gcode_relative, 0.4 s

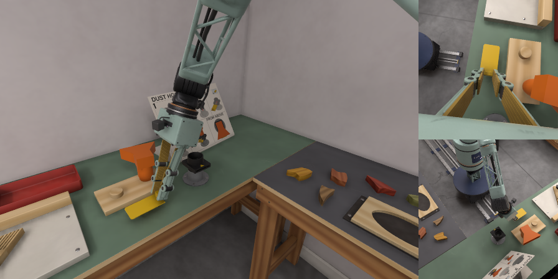R 889 -187 64, -1 38 -93, 100 1 -1, 27. Camera 396 31 487, 69 -58 -44, -64 -77 1

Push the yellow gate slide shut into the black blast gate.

G91 G1 X-30.0 Y-35.9 Z47.4 A-5.3 B0.5 C-26.4 S0.0
